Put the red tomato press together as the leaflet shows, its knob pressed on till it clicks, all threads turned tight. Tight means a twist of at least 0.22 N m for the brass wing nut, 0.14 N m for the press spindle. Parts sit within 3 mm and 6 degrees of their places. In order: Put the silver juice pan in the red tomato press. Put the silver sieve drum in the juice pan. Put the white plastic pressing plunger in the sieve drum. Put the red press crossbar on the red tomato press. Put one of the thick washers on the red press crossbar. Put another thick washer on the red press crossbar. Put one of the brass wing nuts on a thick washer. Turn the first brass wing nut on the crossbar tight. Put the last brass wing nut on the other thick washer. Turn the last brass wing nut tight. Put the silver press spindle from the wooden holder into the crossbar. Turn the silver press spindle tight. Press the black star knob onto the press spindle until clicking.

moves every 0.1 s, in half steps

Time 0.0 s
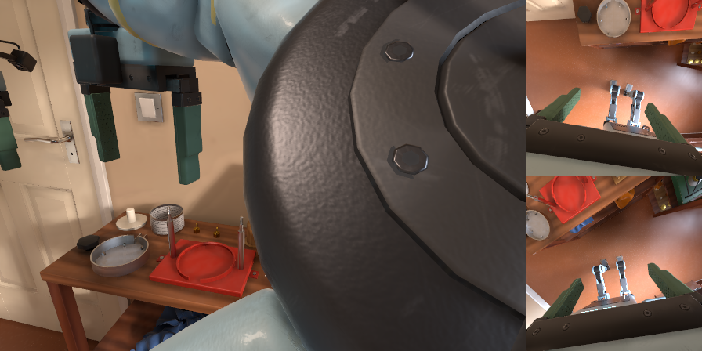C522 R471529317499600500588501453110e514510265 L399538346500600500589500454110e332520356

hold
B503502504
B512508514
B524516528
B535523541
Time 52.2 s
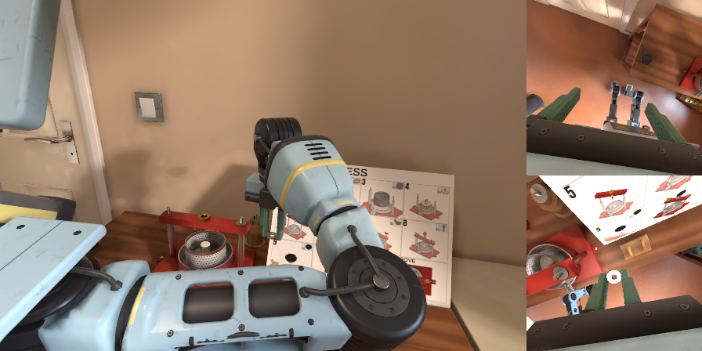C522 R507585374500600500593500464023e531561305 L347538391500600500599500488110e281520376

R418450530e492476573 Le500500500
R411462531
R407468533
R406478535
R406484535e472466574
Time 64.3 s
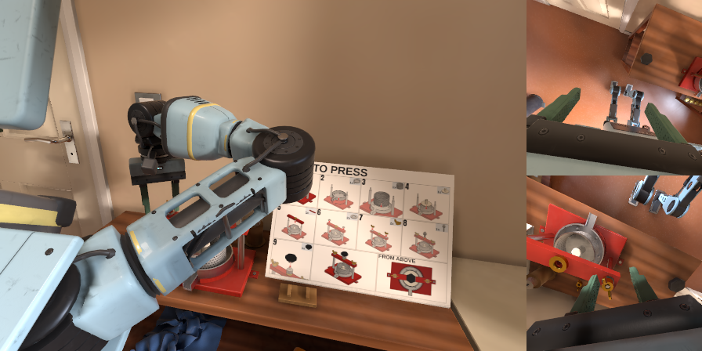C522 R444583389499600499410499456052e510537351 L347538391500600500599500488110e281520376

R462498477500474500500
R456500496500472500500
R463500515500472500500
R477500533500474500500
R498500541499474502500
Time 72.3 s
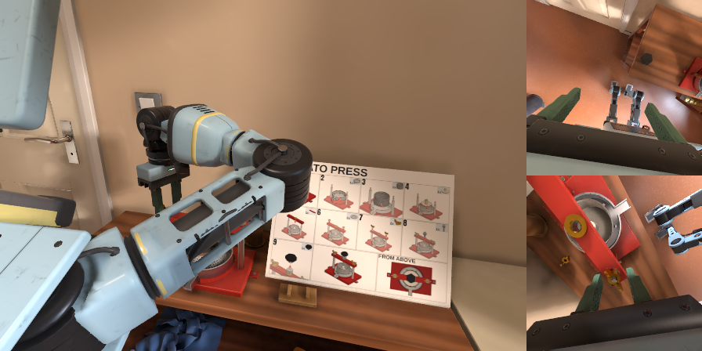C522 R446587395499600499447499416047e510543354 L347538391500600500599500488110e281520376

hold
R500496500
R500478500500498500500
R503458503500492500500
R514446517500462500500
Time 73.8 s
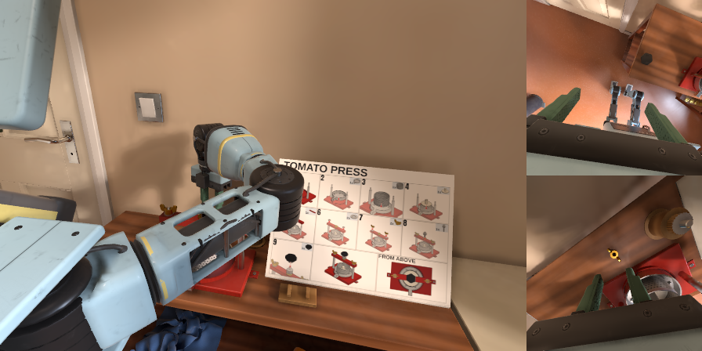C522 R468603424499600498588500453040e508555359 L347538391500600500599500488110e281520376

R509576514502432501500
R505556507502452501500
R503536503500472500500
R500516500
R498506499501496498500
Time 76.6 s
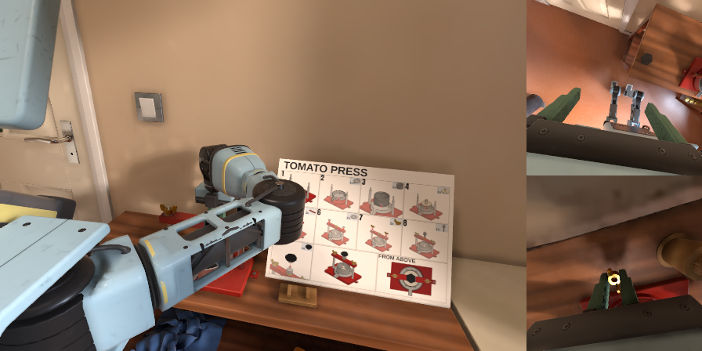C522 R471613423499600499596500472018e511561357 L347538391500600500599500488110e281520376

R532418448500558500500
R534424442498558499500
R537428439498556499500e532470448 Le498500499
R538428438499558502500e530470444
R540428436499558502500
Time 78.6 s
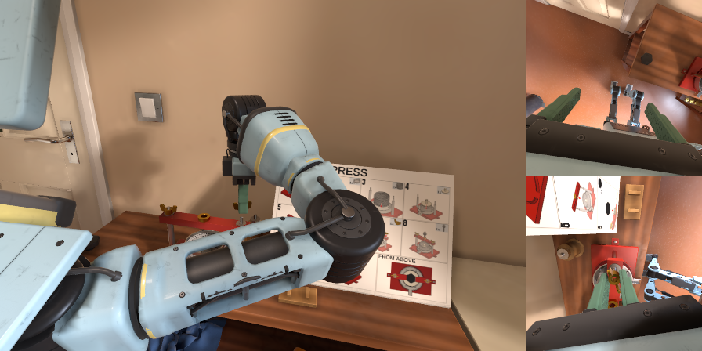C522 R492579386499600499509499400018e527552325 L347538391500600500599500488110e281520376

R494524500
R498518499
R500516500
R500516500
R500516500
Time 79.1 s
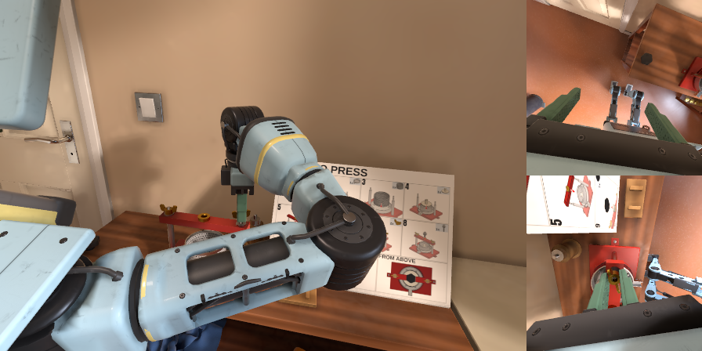C522 R491585386499600499509499400018e528554324 L347538391500600500599500488110e281520376

R500514500500504500500
R500508500500528500500e501494493
R499504502500556500500
R500504500500582500500
R500504500500600500500
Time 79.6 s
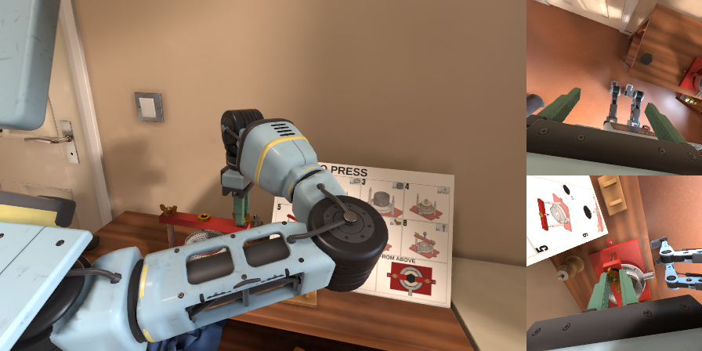C522 R491586386499600499463499407018e528554323 L347538391500600500599500488110e281520376

R500504500500608500500
R500504500500606500500
R500504500500592500500e500496497
R502504501500572500500
R502504501500542500500
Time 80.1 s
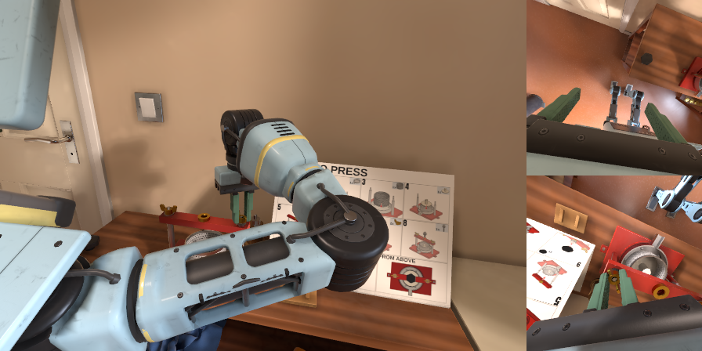C522 R491586386499600500407499463018e528553323 L347538391500600500599500488110e281520376

R502504501500516500500
hold
hold
R502504501500500500534
hold
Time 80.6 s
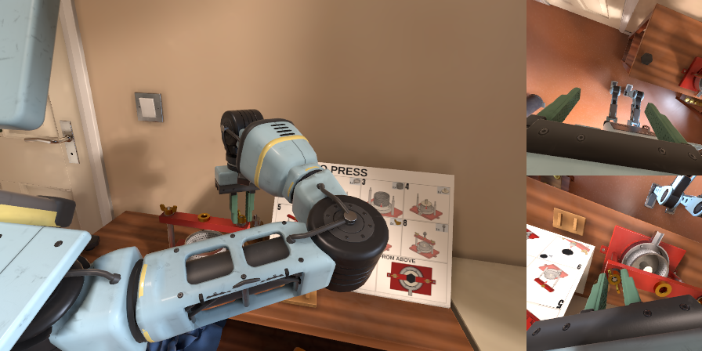C522 R491586386499600500406499466030e528554323 L347538391500600500599500488110e281520376

hold
hold
hold
hold
R498498496500498500500
R491488474500490500500
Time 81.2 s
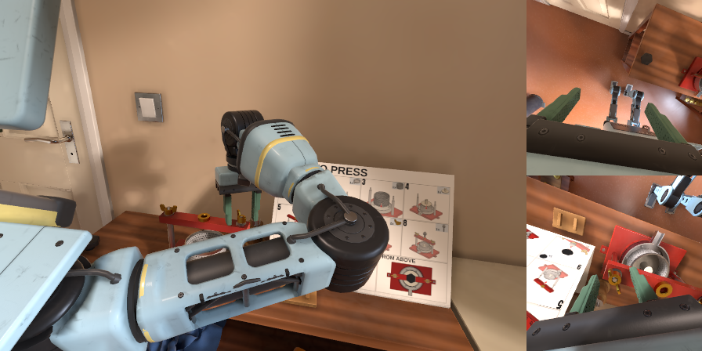C522 R491586386499600500406499465052e528554322 L347538391500600500599500488110e281520376

R484480451500478500500
R474484451500474500500
R464494466500474500500
R460500489500472500500
R458500506498472499500
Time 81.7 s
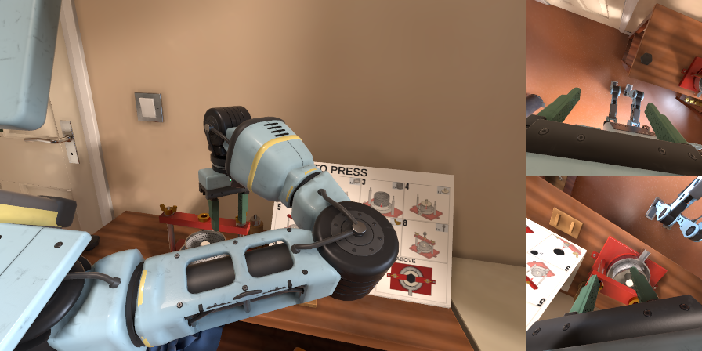C522 R484583377499600500417500445052e529554320 L347538391500600500599500488110e281520376

R469500526498474499500e490484536
R487500539499472502500e488486535
R510500540500472503500e493494520
R530502532502474501500
R546502517500474500500
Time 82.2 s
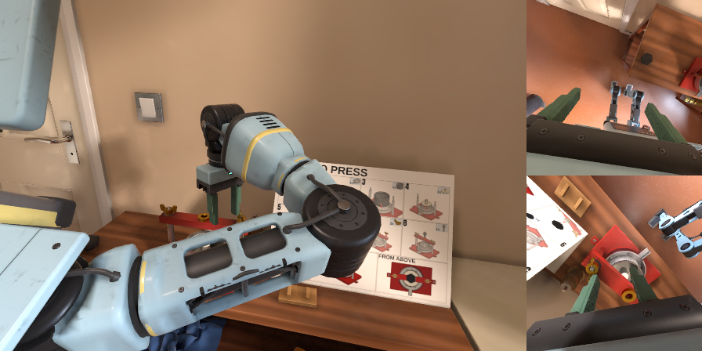C522 R483583385499600499433499426051e527551326 L347538391500600500599500488110e281520376

R552502501500472500500
R548502478500472500500
R538500459501474498500
R517500451501474498500
R495500451500474500500
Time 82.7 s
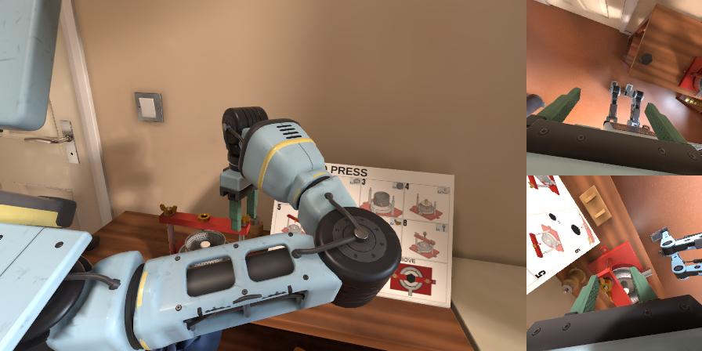C522 R493583378499600500454500411052e530555316 L347538391500600500599500488110e281520376

R476500463498474499500
R463500478498474499500
R460500503499474502500
R466500524499472502500
R483500538500472500500
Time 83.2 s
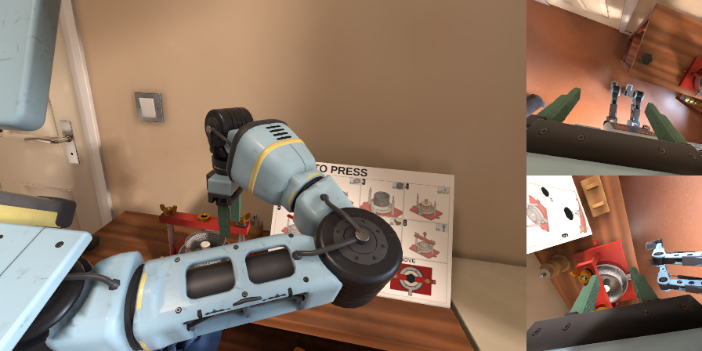C522 R485583375499600500478499403052e529555318 L347538391500600500599500488110e281520376

R503500545500474500500e491488532
R525502541499474502500e497492513
R542502531502472501500
R552502511502472501500
R553500491500474500500
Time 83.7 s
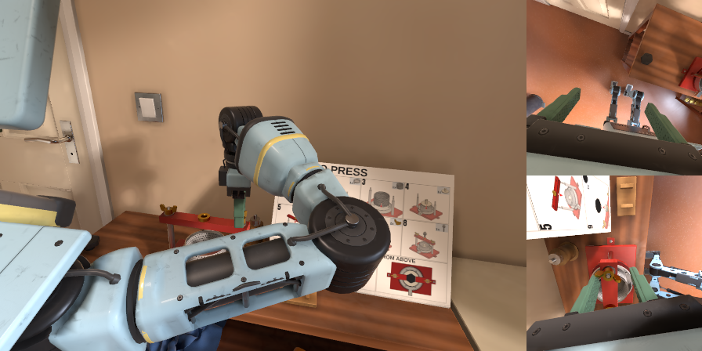C522 R492584384499600499503499400052e529554321 L347538391500600500599500488110e281520376

R543500472501474498500
R526500459501474498500
R504500456500474500500
R485500460498474499500
R470500476498474499500
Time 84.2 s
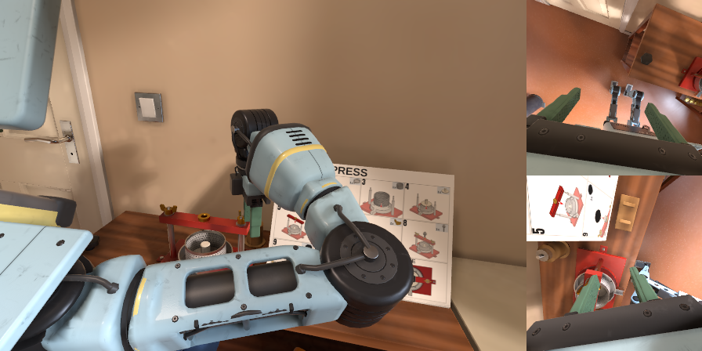C522 R497584375499600500528500404052e530557312 L347538391500600500599500488110e281520376

R461500495500472500500
R462500520499472502500
R473500537500474500500
R493502547500472500500
R513500549500472500500
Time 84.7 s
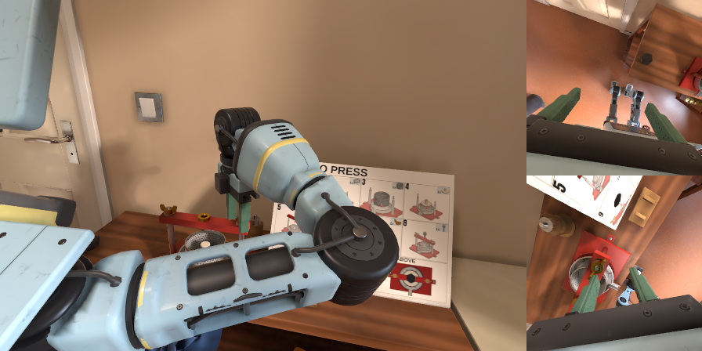C522 R490584380500600500551500414051e529555319 L347538391500600500599500488110e281520376

R534500540500474500500
R549500527502474501500
R553502504502474501500
R547502483500474500500
R530500465500474497500
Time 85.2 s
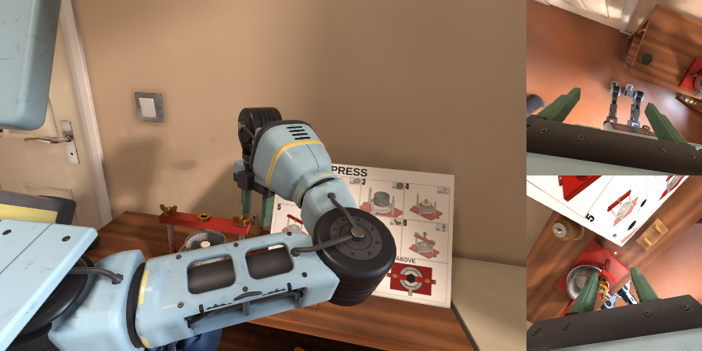C522 R501584384499600500571501430053e529557318 L347538391500600500599500488110e281520376

R513500458501474498500
R490500462500474500500
R471500472498472499500
R460500491498472499500e496488507
R457500513500472500500e495486527
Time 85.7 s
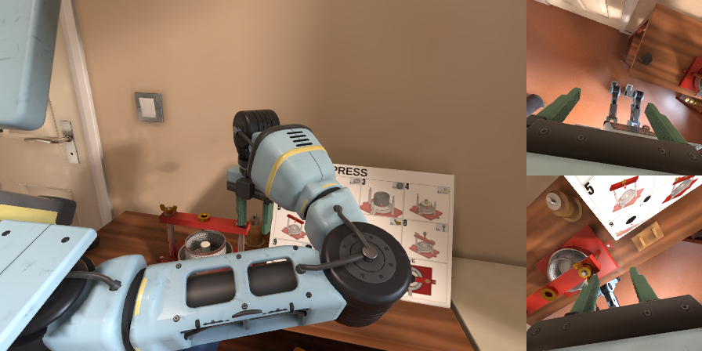C522 R498584377500600500586500450052e530557313 L347538391500600500599500488110e281520376

R467500535499474502500e493490542
R479500548499474502500e490490547
R501500554500472500500
R520500550502472501500
R538502536502474501500
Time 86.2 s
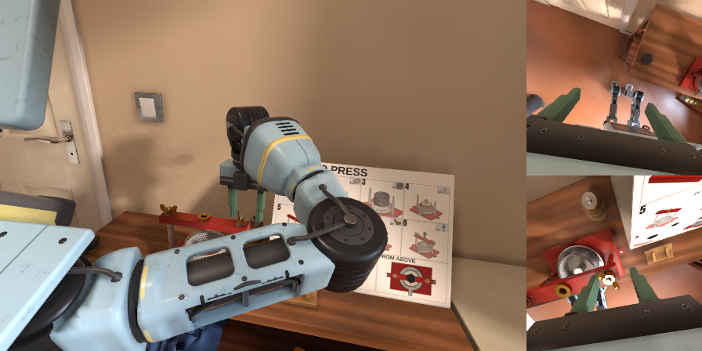C522 R495584388499600499596500474052e528555324 L347538391500600500599500488110e281520376

R539502516500476500500
R492504491501486498500
R444508473501496498500
R447512475
R479516490
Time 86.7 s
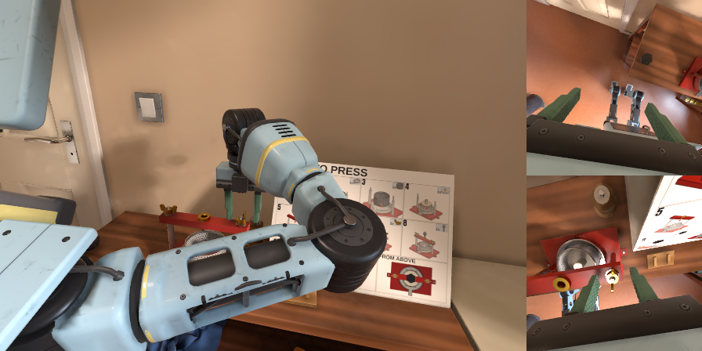C522 R491586386500600500599500485052e528555324 L347538391500600500599500488110e281520376

R498510499
hold
R500502500
hold
R500500500
hold
R500500500500502500484
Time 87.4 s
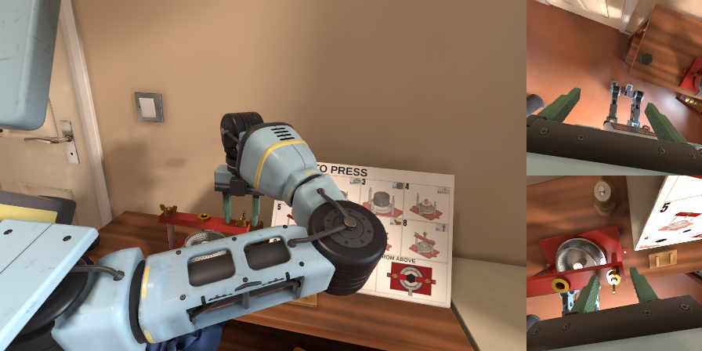C522 R491587386499600499599501485052e528556323 L347538391500600500599500488110e281520376

R500500500500516500500
R500500500500526500500
R500500500500520500500
hold
hold
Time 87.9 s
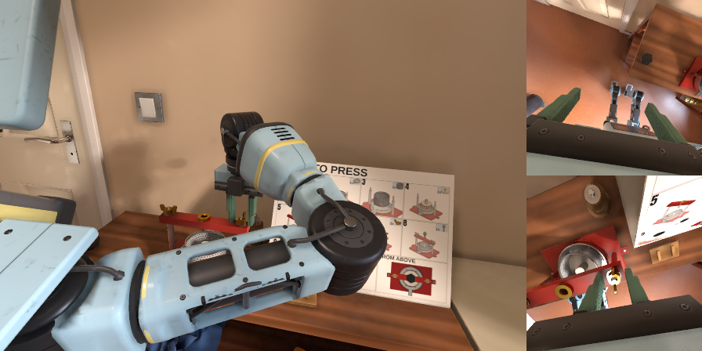C522 R491587386499600499596500471036e528556323 L347538391500600500599500488110e281520376

R500500500500500500464
hold
hold
hold
R500500500500504500500
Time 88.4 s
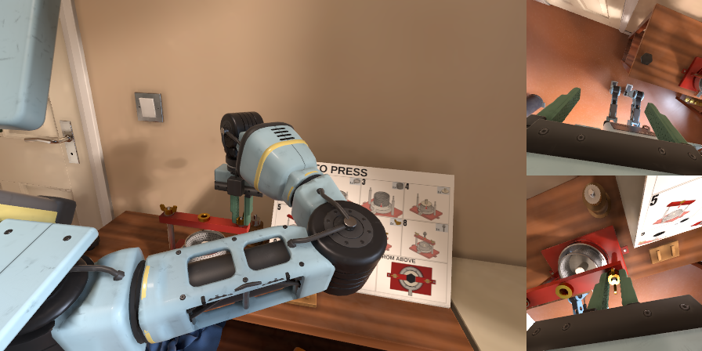C522 R491587386499600499596500471018e528556323 L347538391500600500599500488110e281520376

R500500500500522500500
R500500500500546500500e498492499
R500500500500570500500
R500500500500586500500
R500500500500592500500
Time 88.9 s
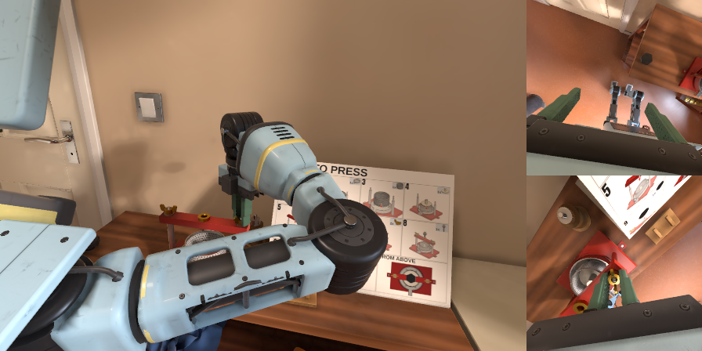C522 R491587386499600499565500424017e528555323 L347538391500600500599500488110e281520376

R500500500500592500500
R500500500500594500500e498492499
R500500500500594500500
R500500500500594500500
R500500500500592500500
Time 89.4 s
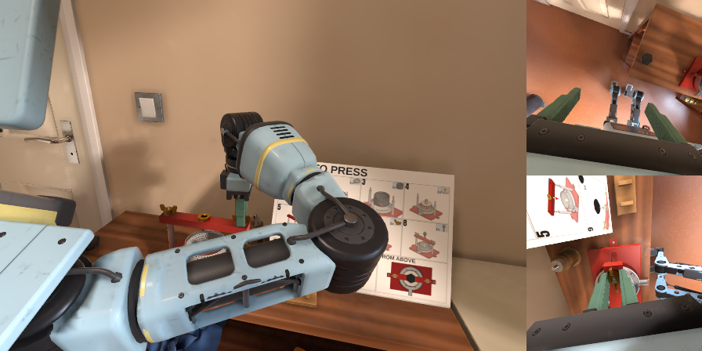C522 R491587386499600499484499401018e528554323 L347538391500600500599500488110e281520376

R500500500500578500500
R500500500500562500500
R500500500500536500500
R500500500500514500500
hold
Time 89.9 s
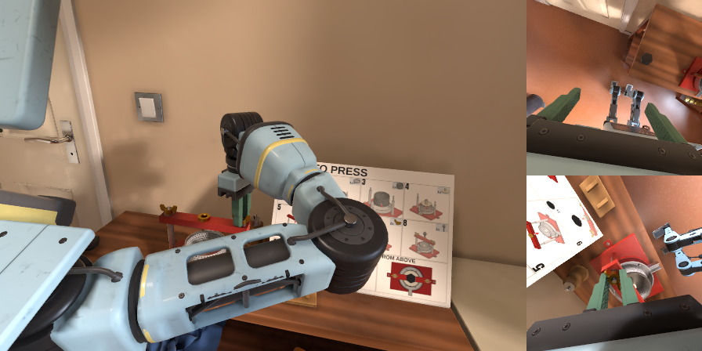C522 R491587386499600499449499414019e528555323 L347538391500600500599500488110e281520376

hold
R500500500500500500529
hold
hold
hold
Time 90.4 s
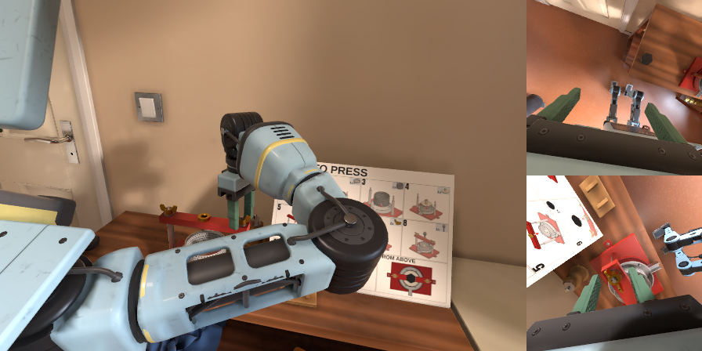C522 R491587386499600499449499414048e528555323 L347538391500600500599500488110e281520376

hold
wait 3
R500480500500500500503
R500458503500498500500
R503446524498486496500e488472529
R508452549495474493500e478466552
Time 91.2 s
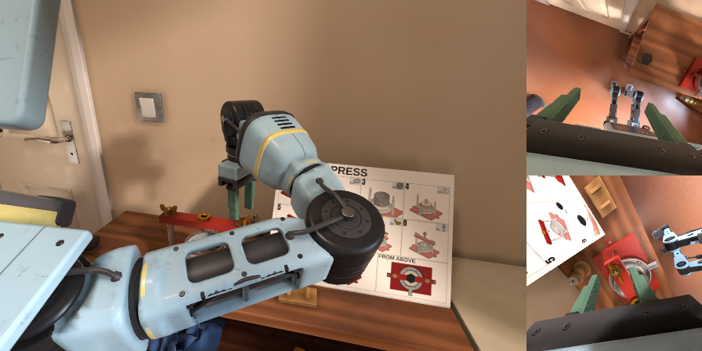C522 R492580388500600499453499412051e527552326 L347538391500600500599500488110e281520376

R512488571495468490500e473478564
R514530584495466490500e474498563
R516556585498466490500e474506560
R513562583498468490500
R512562574499470492500
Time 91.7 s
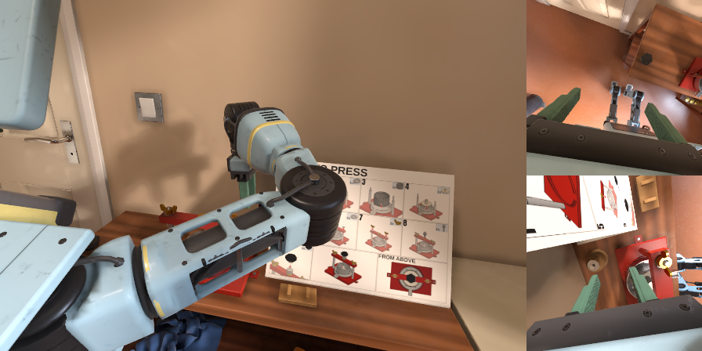C522 R495586409509600496481498402051e520550343 L347538391500600500599500488110e281520376

R510558565499472492500
R509548545501480493500
R505534525501488496500
R502516510501494498500
hold
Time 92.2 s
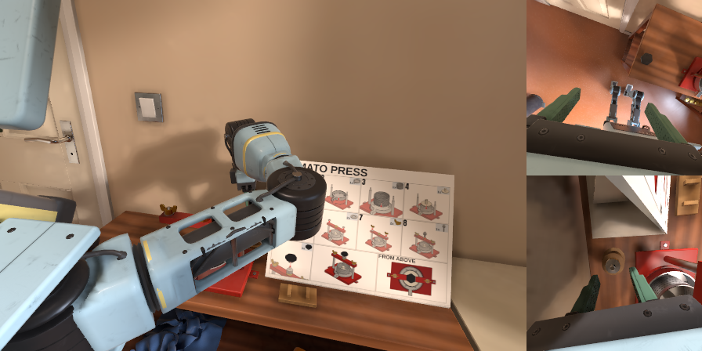C522 R497597419514599498497498400051e516553349 L347538391500600500599500488110e281520376

hold
hold
hold
R506514500501500493500
R511528499502500486500
R513540501
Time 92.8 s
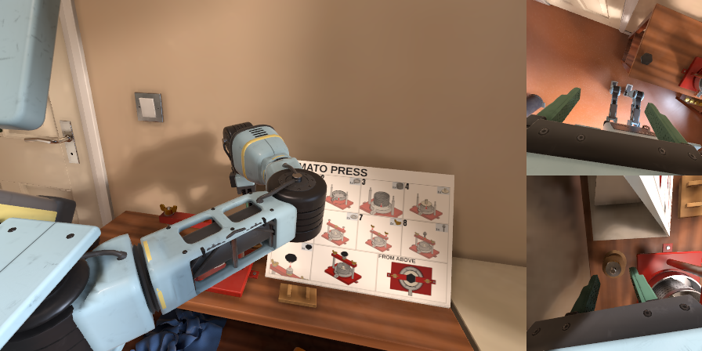C522 R498600419519598499497499400051e516554349 L347538391500600500599500488110e281520376

R510540501
R508534499
R506524500
R502512501
R500504500
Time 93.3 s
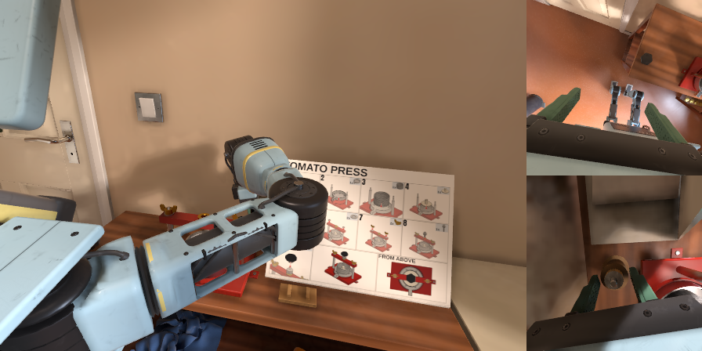C522 R500607419520598499497500400051e517557349 L347538391500600500599500488110e281520376

hold
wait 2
R500500500500500500460
R500500500500500500460
R500500500500500500460
R500500500500500500469
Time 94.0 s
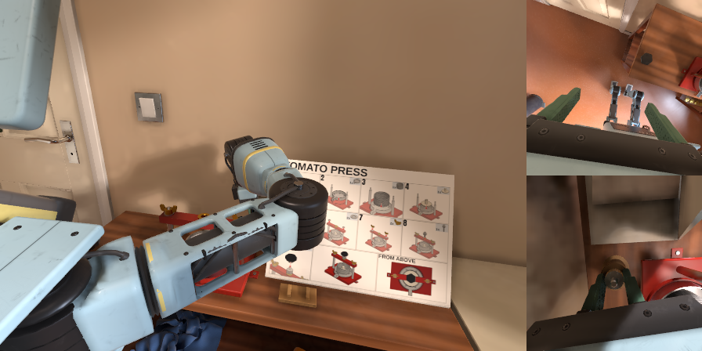C522 R500607419520598499497500400029e517557349 L347538391500600500599500488110e281520376

R500498500
R500482500
R500460500
R500430500e493468502
R498410499500496500500e493458499
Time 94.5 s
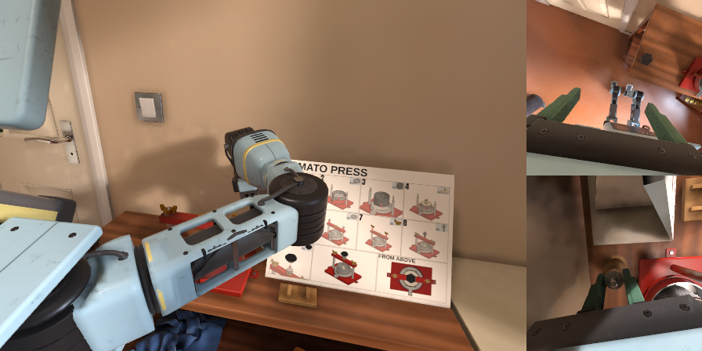C522 R500599419520598499497500400029e517554349 L347538391500600500599500488110e281520376

R494406495500478500500
R486412488500458500500
R471428475500436500500
R461444463500422500500
R453454456500416500500
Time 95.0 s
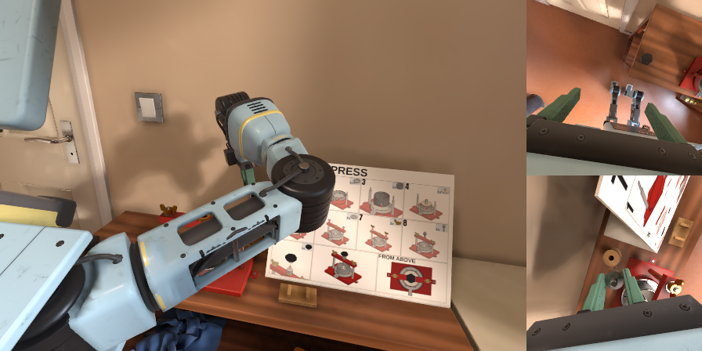C522 R494578415518598509542500409029e518546344 L347538391500600500599500488110e281520376

R449458452500414500500
R447462451500414500500e514490469
R444464451498414499500e511488472
R444466448498414499500e508492478
R444468448499414502500e506496484
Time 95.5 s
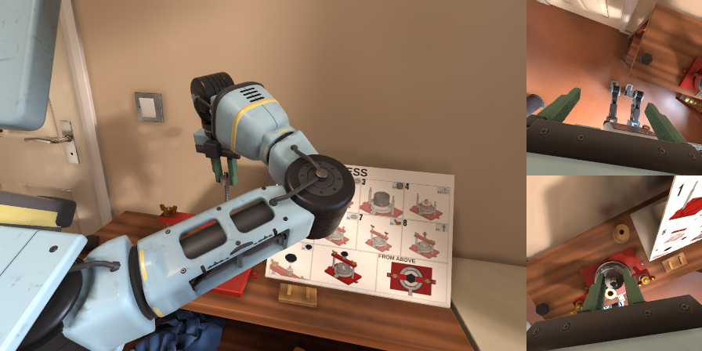C522 R480568401507598520595500468029e521544337 L347538391500600500599500488110e281520376

R449474452499422502500e505498488
R453480459500432500500e502500494
R467492471500452500500e501500496
R479500482497470500500e502498494
R491502492499486502500e501502498
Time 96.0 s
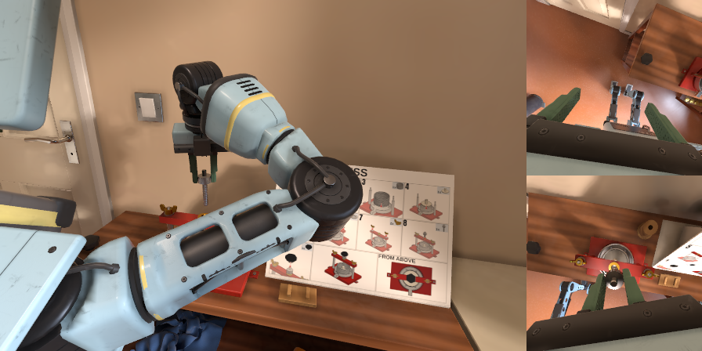C522 R469564392496598520598500521029e522544334 L347538391500600500599500488110e281520376

R497502497500496500500e500500500
hold
hold
R499514502
R496528502
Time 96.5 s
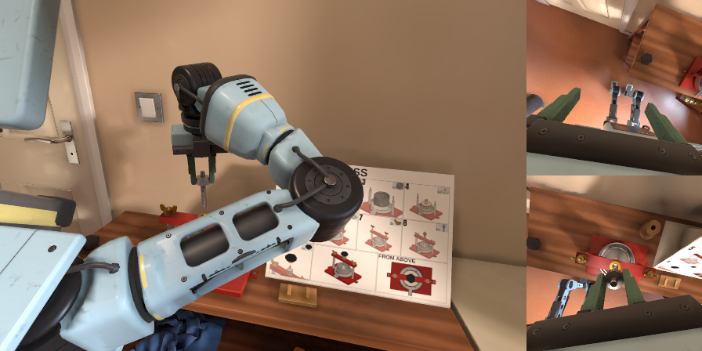C522 R469565391495598520597500523029e522545334 L347538391500600500599500488110e281520376

R497528500
R500522500
R500520500
R499522502500500503500
R499530502
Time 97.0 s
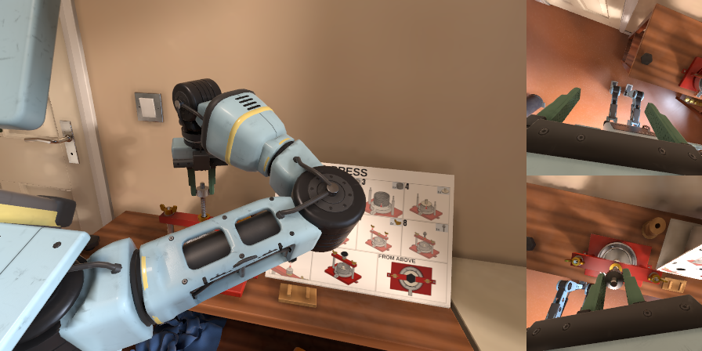C522 R468572392495598520597501523029e524548333 L347538391500600500599500488110e281520376

R500538500500500500500
R500538500
R498536499
R500528500
R500518500500504500500
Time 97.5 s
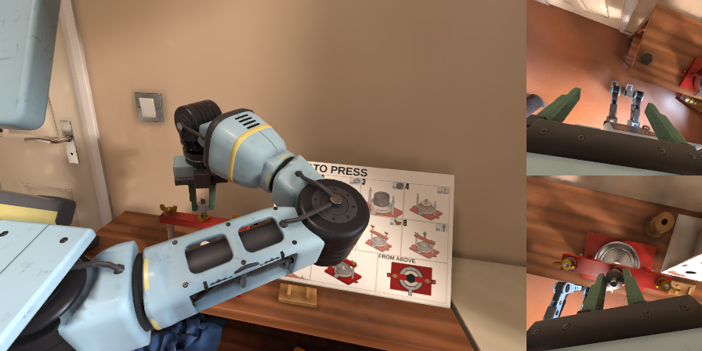C522 R468582392495598520597501523029e525552332 L347538391500600500599500488110e281520376

R500508500500526500500
R500502500500554500500e496490507
R500502500500580500500
R500502500500598500500
R500500500500606500500e485480529
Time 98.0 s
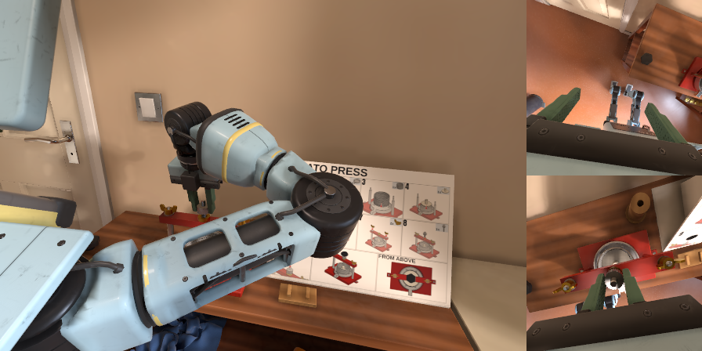C522 R469582391506598519595500468029e523550335 L347538391500600500599500488110e281520376

R500500500500606500500
R500500500500606500500
R497500500502606501500e479482530
R497500500502608501500
R497500500500608503500e484486521
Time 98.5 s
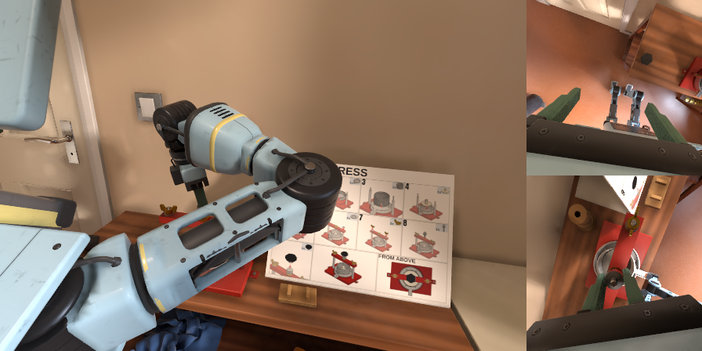C522 R469583391520598504524499403029e518545343 L347538391500600500599500488110e281520376

R497500500502606501500
R497500500502606501500
R496500502502606501500e491488508
R496500502500608500500
R496500502502608501500
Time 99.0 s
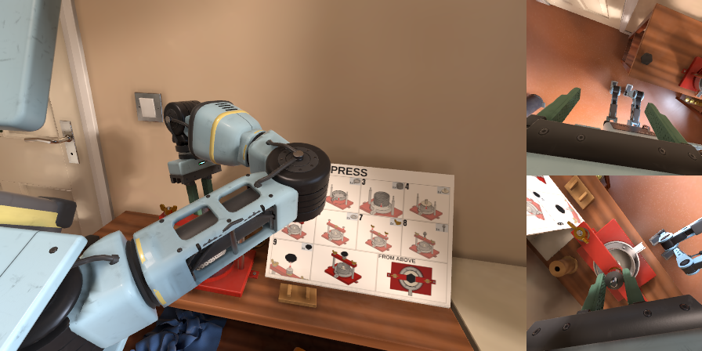C522 R469583390515598485432499427029e515542346 L347538391500600500599500488110e281521376

R496498502502608501500
R496498502500606500500e506492487
R495498503502608501500
R495498503502608501500
R496498505500608500500
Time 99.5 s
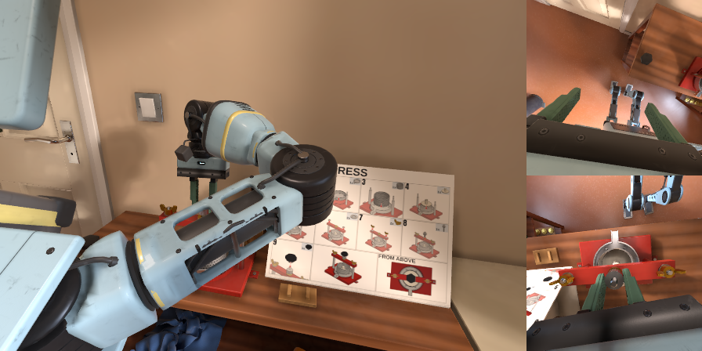C522 R469583390496598479402499518029e518542342 L347538391500600500599500488110e281520376

R496498505500608500500e515498471
R496498505500608500500
R497498503500606500500
R499498504500606500500
R499498504500608500500
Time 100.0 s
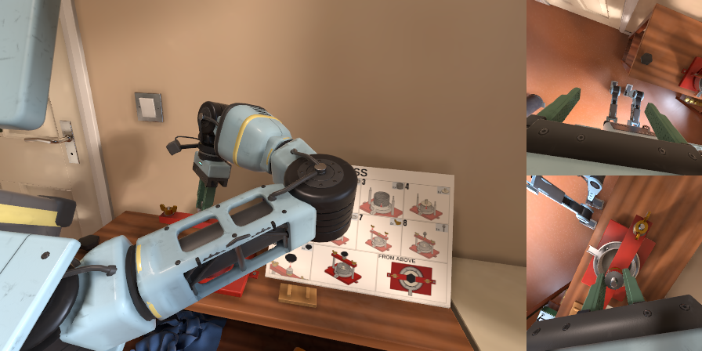C522 R468583391480598491462500592029e522543334 L347538391500600500599500488110e281520376

R499498504500604500500
R499498504500590500500e513518479
R500498503500568500500
R500498503500540500500
hold
